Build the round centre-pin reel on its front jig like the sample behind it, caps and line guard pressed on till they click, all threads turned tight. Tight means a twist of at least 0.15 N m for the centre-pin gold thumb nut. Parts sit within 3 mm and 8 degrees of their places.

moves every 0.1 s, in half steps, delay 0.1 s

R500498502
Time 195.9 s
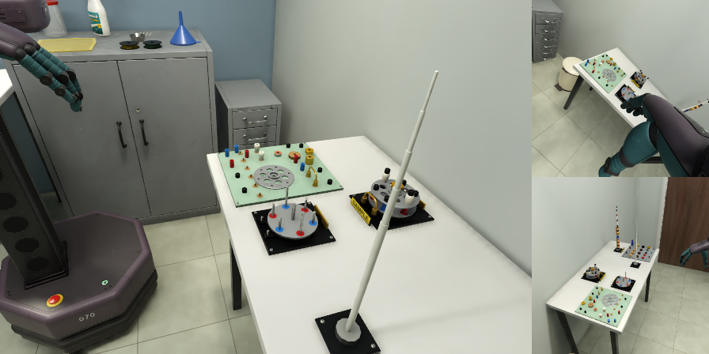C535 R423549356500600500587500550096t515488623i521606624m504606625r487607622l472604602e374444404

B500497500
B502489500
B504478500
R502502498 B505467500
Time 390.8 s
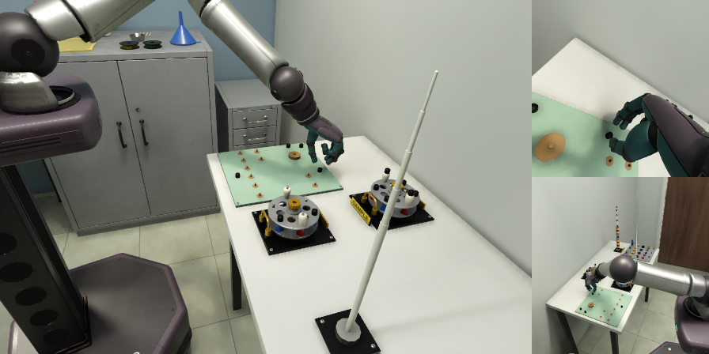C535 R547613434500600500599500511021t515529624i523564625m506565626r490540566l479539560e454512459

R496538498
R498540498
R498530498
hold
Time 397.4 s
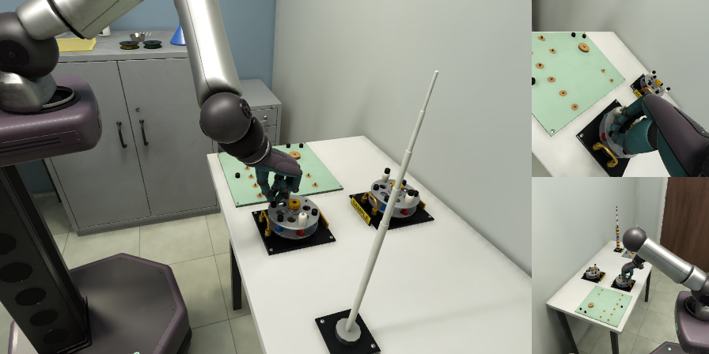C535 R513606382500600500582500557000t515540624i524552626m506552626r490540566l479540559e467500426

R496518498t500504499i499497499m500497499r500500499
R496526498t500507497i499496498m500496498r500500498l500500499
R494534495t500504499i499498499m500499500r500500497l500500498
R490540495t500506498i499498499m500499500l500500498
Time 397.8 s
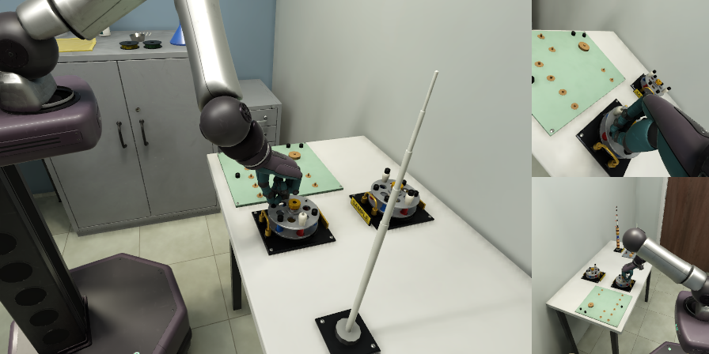C535 R513607382501600500582500557000t515541624i524550625m506548624r490540565l479540559e467501426

R492538499t500507498i498495499m500498500r500500497l500500498
Rl500500498
R492534499r500501498l500501498
Rr500501498
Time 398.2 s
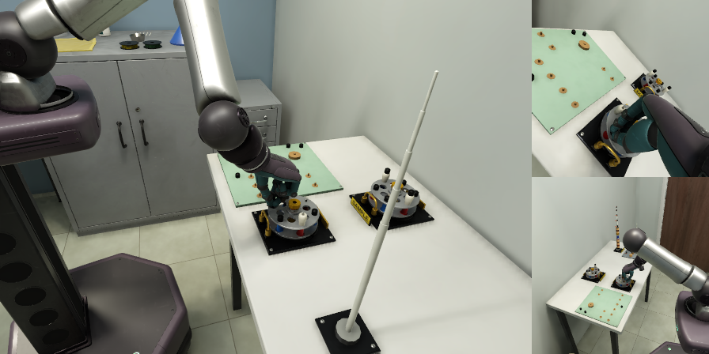C535 R513608381502600500582498557000t515540625i524550626m506547623r490540562l478540556e468502425

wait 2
R496512502e503510506
R498490504e493494511
R493472511e484482519
R488458523
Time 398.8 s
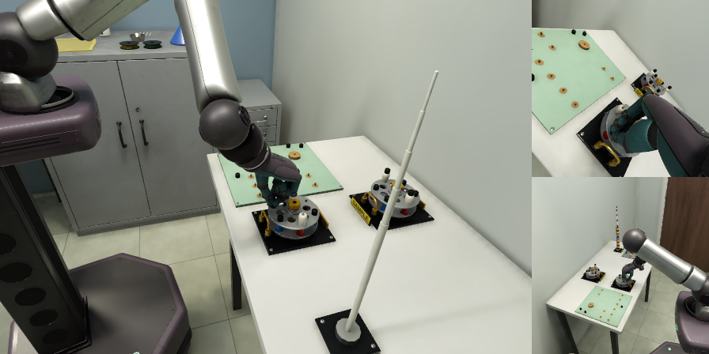C535 R513608381501600500582499557000t515540625i524550626m506547624r490541560l478541555e468502426

R469456554t500506498i500498499m500501500
R453466582
R438482611t500501499i500502500m500503500r500500501l501499501e431450574
R431494624t500493500i501509500m500510500r500500502l500500502e427456582
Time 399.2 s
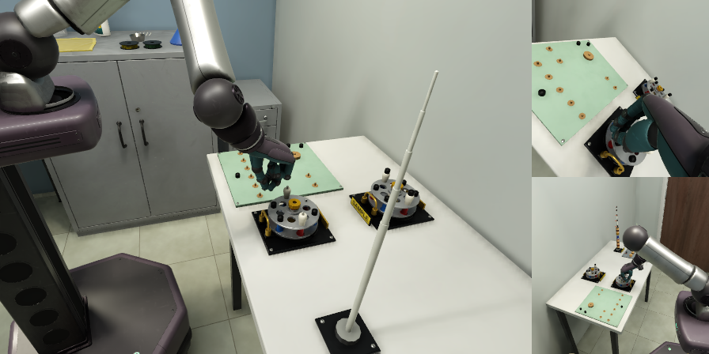C535 R509602390500600500582500557000t515542624i524550625m506550625r490541560l478541555e463496431

R428506628t500488500i501514500m500514500l500500502e425464582
R427516626i500512500m500512501r500500502l500500502e427472576
R429534622t500493500r500500502e438488571
R436546611r500500502l500500501e450504566
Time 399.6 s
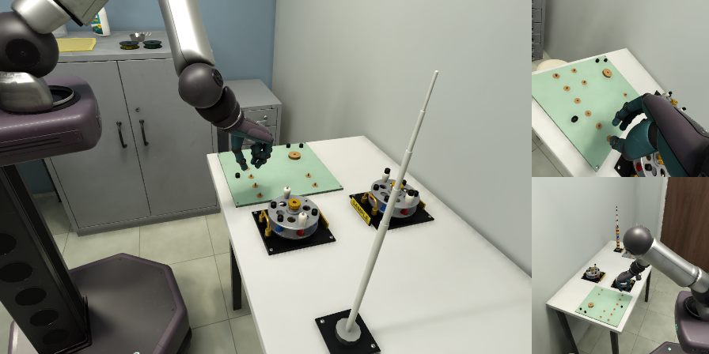C535 R498603410500600500582500557018t515531624i524563625m506563625r490541563l478540557e451489444

R451556582m500501500r500500502l500500501e475524554
R467556551
R484540525
R493524509r500499501l501499501
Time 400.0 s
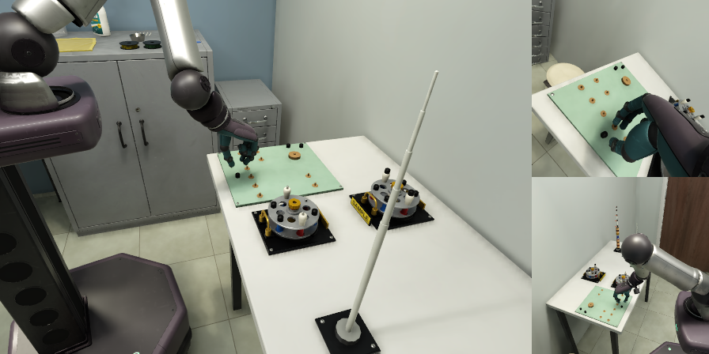C535 R491611423500600500582500557021t515529624i524564625m506565625r490541565l478540558e445491453

R498508502
hold
hold
R498514498
R498528498
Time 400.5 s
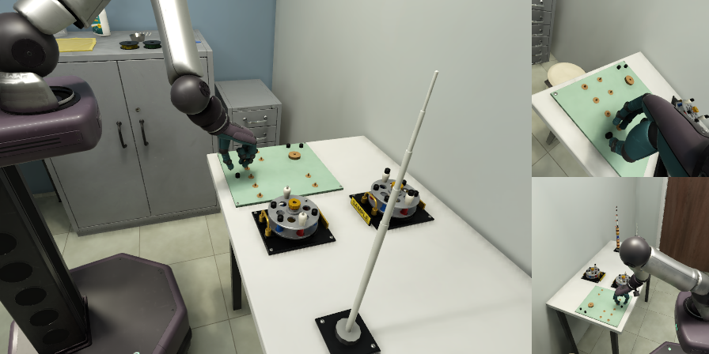C535 R491613423500600500582500557021t515529624i524564625m506565625r490540566l479539559e446493454

R498540498
R500540498
R500530498
hold
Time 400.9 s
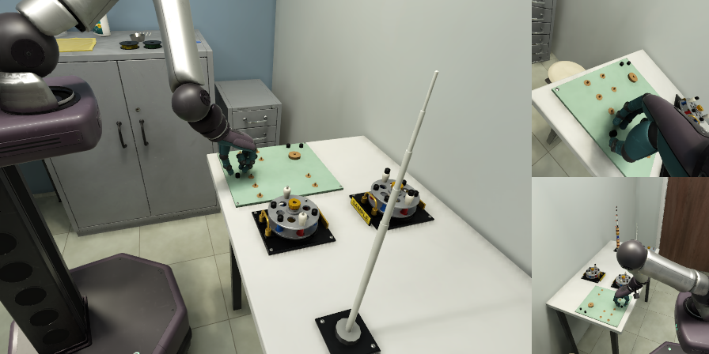C535 R490618423500600500582500557021t515529624i524564625m506565625r490540566l479539559e449498455

hold
Rt500504500i500495500m500495500
hold
Rt500504500i500495500m500494500
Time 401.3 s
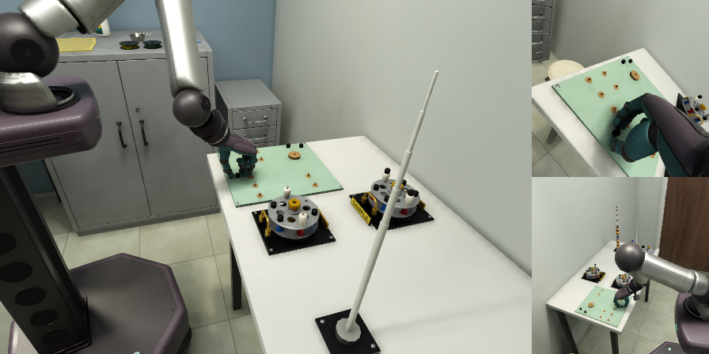C535 R491620423500600500582500557019t515530624i524563626m506564626r490540566l479539559e451500455

Rt500504500i500494500m500494500
Ri500495500m500494500
Rt499504500i500494500m500494500
Rt499501500m500498499
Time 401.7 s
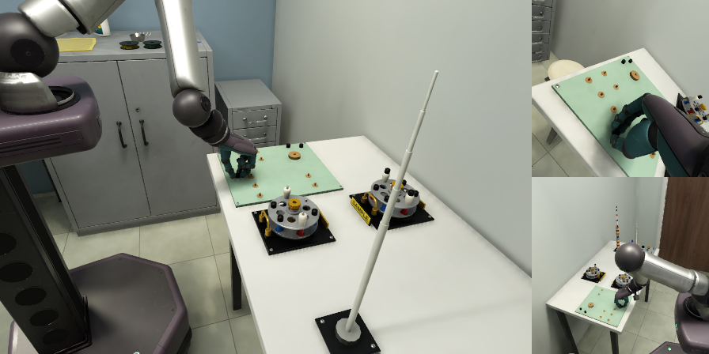C535 R491620423500600500582500557008t516534624i524556626m507557626r490540566l479539559e451500455

Rt500505498i499498499m500498498r500500499l500500499
R498498498t501507498m499498498r500500497l500500497
R500478498t501509498i499497499m499495499
R505454494502502500500t500506499i499497499m500496499r500500497l501500497
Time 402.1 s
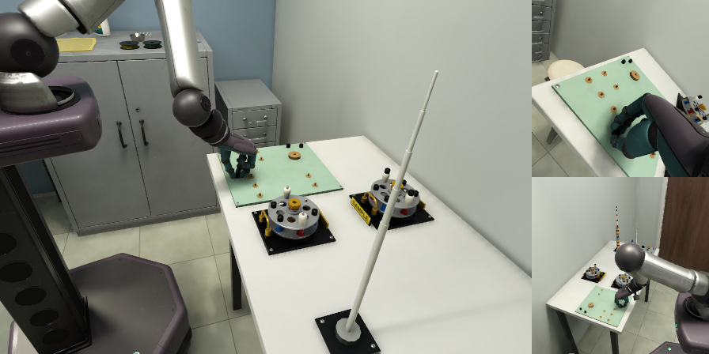C535 R491620423500600500582500557006t515534624i524555626m506556625r490540565l479539558e451500455

R520424480502504500500i499496499r500501498l500501498
R540406461500508500500r500501498
R566406440500510500500
R587420421500512500500
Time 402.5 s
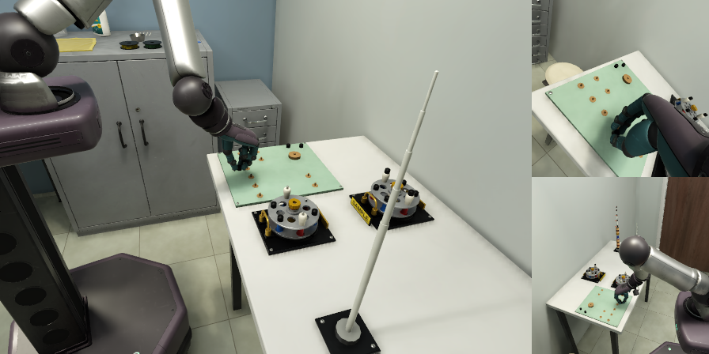C535 R493611421500600500583500556005t515535625i524554626m507555626r490541562l478540555e447492452

R600440408500514500500e535494449
R609458401500514500500e553516450
R611476399500514500500e565534449
R613490400500514500500e571546446
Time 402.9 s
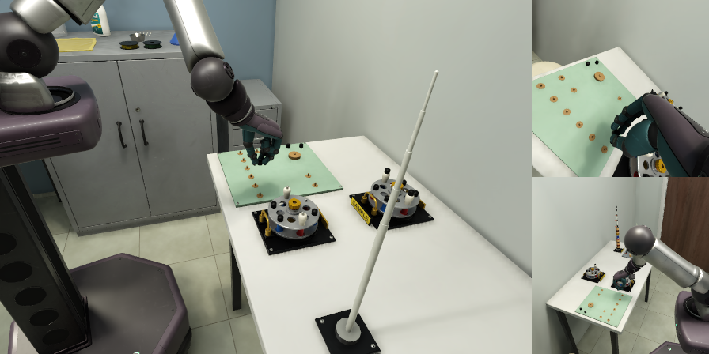C535 R505601411500600500586500551005t515534625i524554626m507555626r490541561l478540555e450488444

R611508399500514500500e575558442
R603522407500514500500e573566442
R579538429500512500500t500507498m499496498r500501499
R550546454500510498500r500501498l501500499
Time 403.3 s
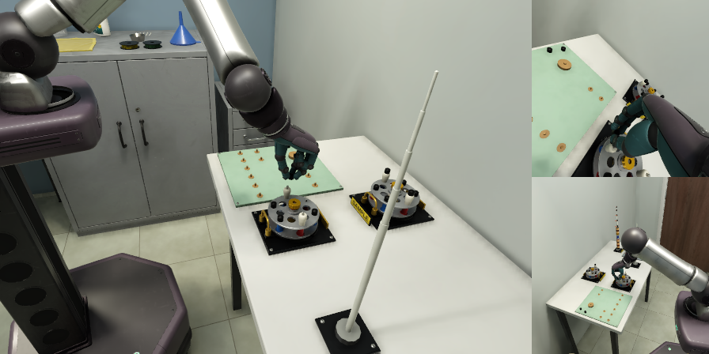C535 R523600395499600500590500545005t515534625i524554626m507555626r490541561l478540555e461496435

R524538478
hold
hold
hold
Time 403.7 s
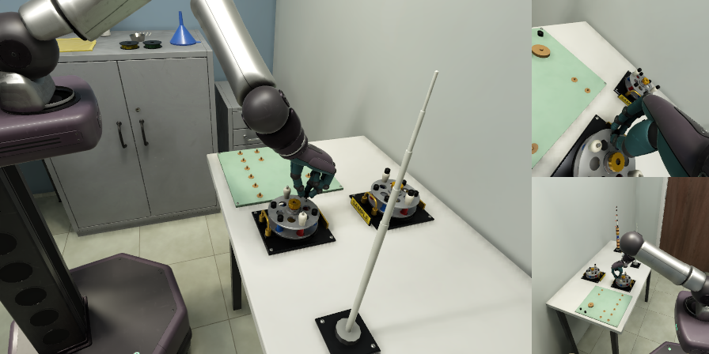C535 R532606388500600501592500540005t515535625i524554626m506555626r490542559l479540554e467503431

R498500500
hold
R498500500
R498502502
R500504502
R500508502
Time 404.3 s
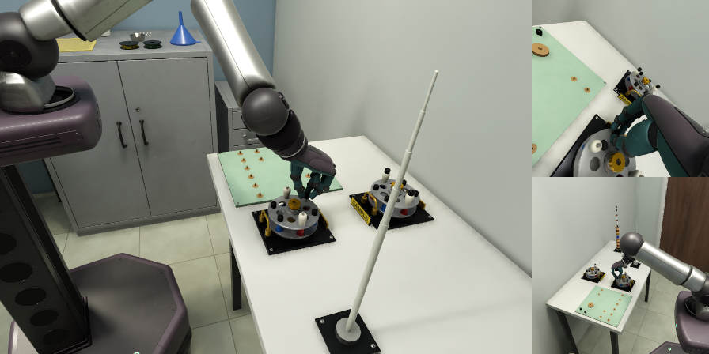C535 R532607388500600500592500540005t515535625i524554626m506555626r490542559l479540554e467503431

R500510502
R498512500
R498510500
hold
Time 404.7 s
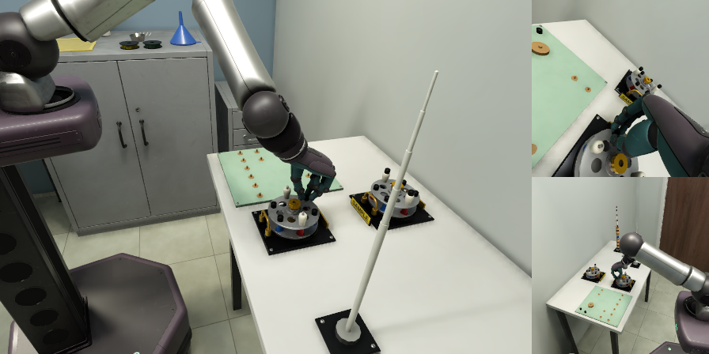C535 R532608388500600500592500540005t515535625i524554626m506555626r490542559l479540554e468504431

hold
hold
Rt500505498i500498499m500498499
Rt500502500i500499500m500499500
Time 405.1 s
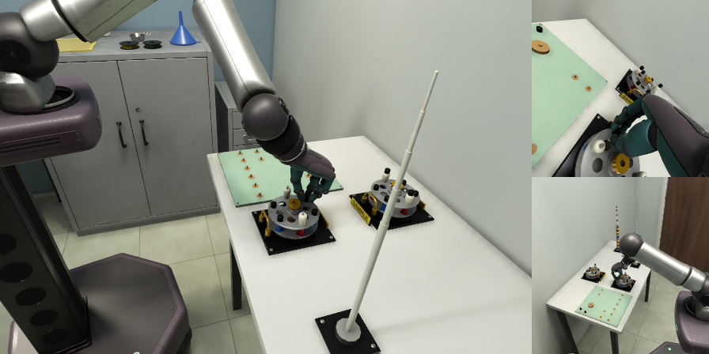C535 R532609388500600500592500540005t515535625i524554626m506555626r490542559l479540554e468505431

Rt500499500i500501500m500501500
Rt500497500i500503500m500503500
Rt500495500i500505500m500505500
Ri500508500m500507500r500500502l500500502
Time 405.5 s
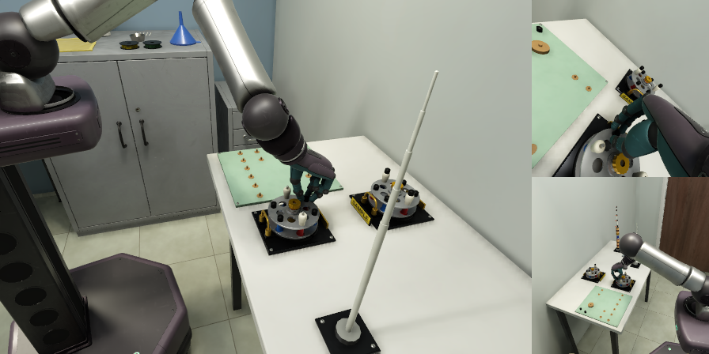C535 R532609388500600500592500540009t515532625i524556626m506557626r490542559l479540554e468505431

Rt500499500i500505500m500504500r500500503
Rt500502500r499500503
R498496498l500500502
R496486498r500500502
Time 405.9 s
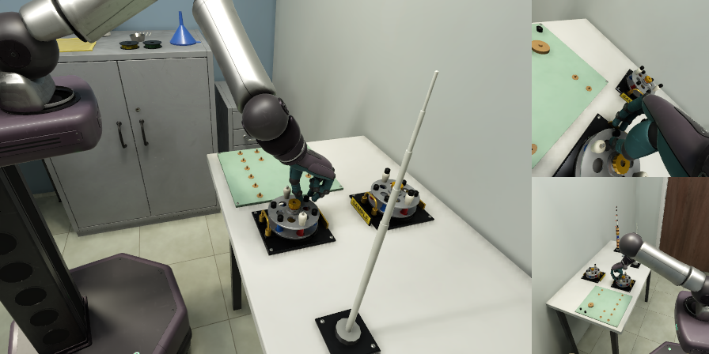C535 R532609388500600500592500540017t515530625i524562626m506562626r490542562l479540556e468505431

R494474495t500507500i500494500m500494500r500499504l500499503
R494472497
Rt500507499i500493499m500494499r500499502
Rt500506499i500493499m500494499
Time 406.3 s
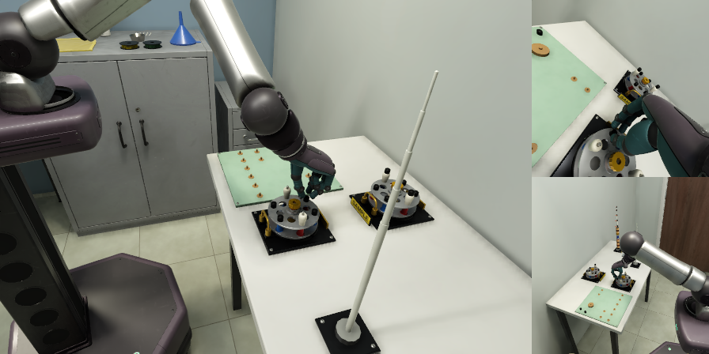C535 R531606388500600500592500540005t515537625i524557626m506557626r490541566l478539559e467503431

Rt500505500m500494500
Rt500504500
R498502500t500504499i499498500m500498499r500500499
R498504500t501509497i498495499m500496498r500500497l501500498
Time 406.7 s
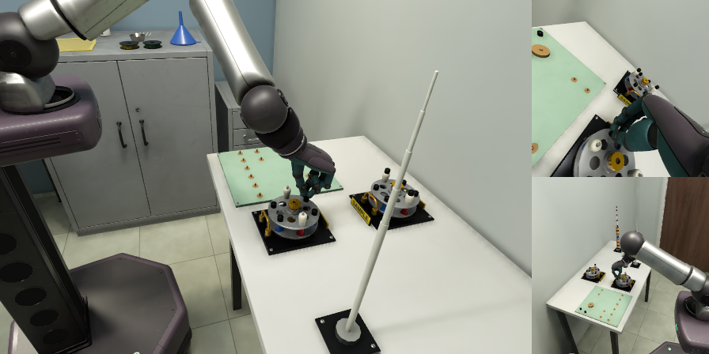C535 R531606388500600500592500540000t515541625i524552625m506552626r490540566l478539559e467502431

R498508500t500508497
R496518498t500504499i499497499m500498499r500500497l501500497
R496526498r500500497
R494534497r500501498l500501498e512526501
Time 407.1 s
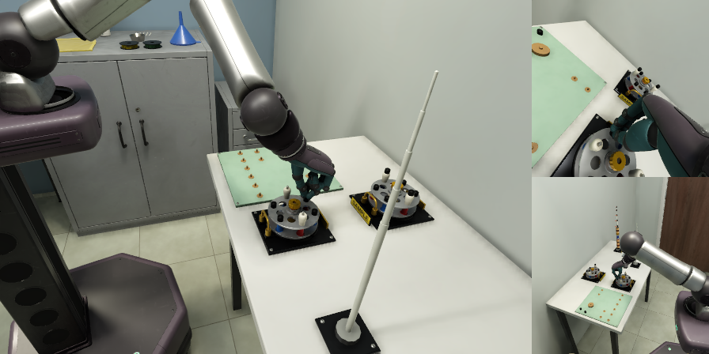C535 R531607387500600500592500540000t515542624i523551626m506550624r490540563l479539557e467503430

R492538499t500507497i499496498m500498499r500501498
R492538499
R492538499m500499500l500500499
hold
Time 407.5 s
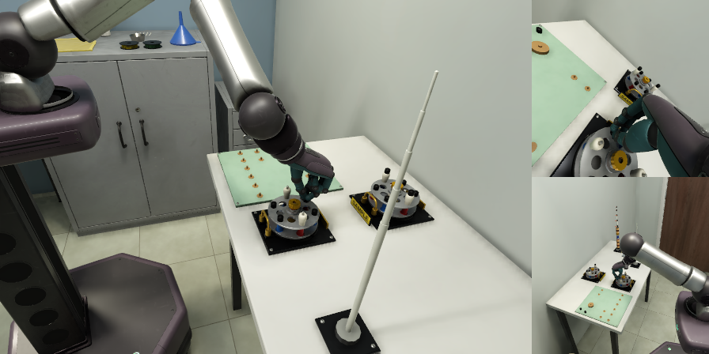C535 R531608387502600501592498540000t515542624i524551625m506549623r490541561l479540555e468504430

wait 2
R496512502
R498490504
R501474512
R502462524
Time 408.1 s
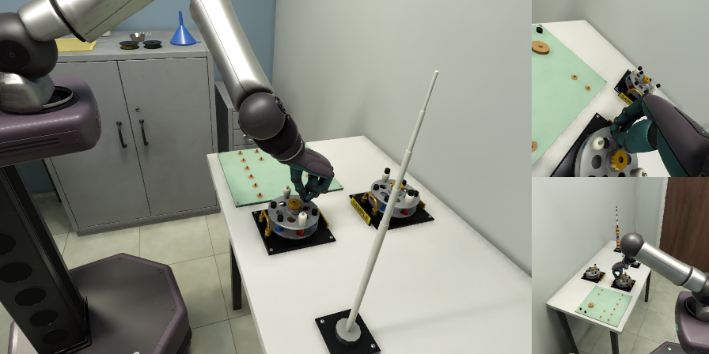C535 R531608387501600501592499540000t515543624i524552625m506549623r490541560l478540554e468504430

R503460558r500501499
R504466591t501507498i499496499e459472559
R503478621t500502499i499500500m500502500r500500501l501500501e453478574
R506488635t500493500i501508500m500509500r500498503l500500503e449484578
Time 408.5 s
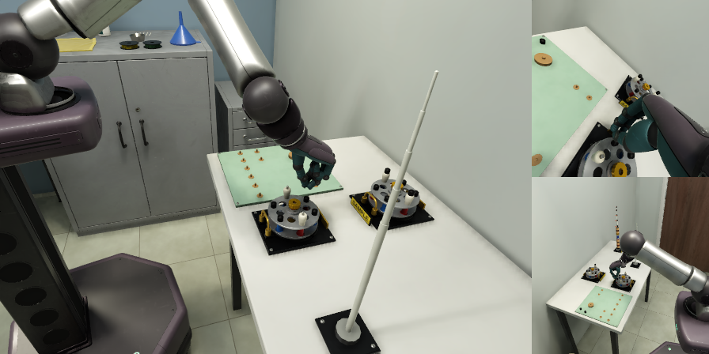C535 R532603394500600501592500540000t515543624i524551625m506550624r490542560l478540554e463500435

R506494641t500487501i501515501m500513501r500498504l500500503e449488576
R506498641t500487501i501513500m500512501r500498503l500500503e450494570
R507502643i500507500r500500502
R507504643r500500502
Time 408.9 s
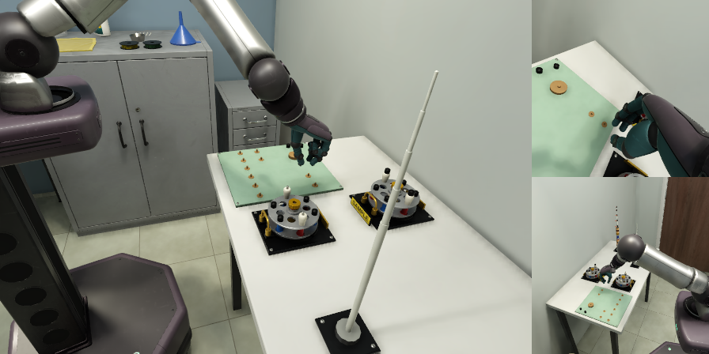C535 R533602415500600500592500540016t515532624i524563626m506562625r490539564l478540557e456497447

R507508643l500499501
R507510643r500501501e459514559
R507516643e463522557
R508522641e467530555
